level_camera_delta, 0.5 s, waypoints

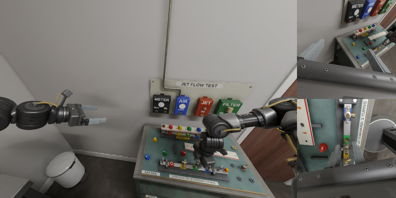R 279 607 271, 0 100 0, 12 0 -99, 29. L -245 326 367, 65 49 58, 67 -1 -74, 110. Base. Camera 713, 0 55 84, 100 0 0

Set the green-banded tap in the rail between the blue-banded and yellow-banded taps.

R500506500500499500490 L500500500 B500500500
